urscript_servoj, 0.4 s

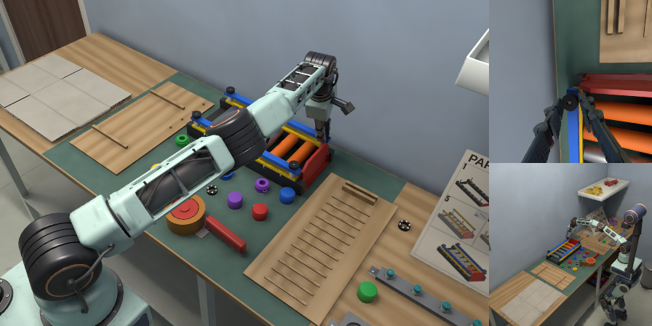R joints 20 75 53 35 -55 63 -95, 818 -77 114, 34 -1 -94, -91 -23 -33, 30. Torso joints 371. Base. Camera -100 -461 924, 57 42 -70, 61 -79 2
servoj([0.3484, 1.3081, 0.9243, 0.6167, -0.9557, 1.1015, -1.6503])
rq_move(200)
set_torso([0.371])
set_base([0.000, 0.000, 0.0000])

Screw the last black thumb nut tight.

servoj([0.3417, 1.2844, 0.8445, 0.6252, -0.8671, 1.0829, -0.7248])
rq_move(209)
set_base([0.000, 0.000, -0.0005])
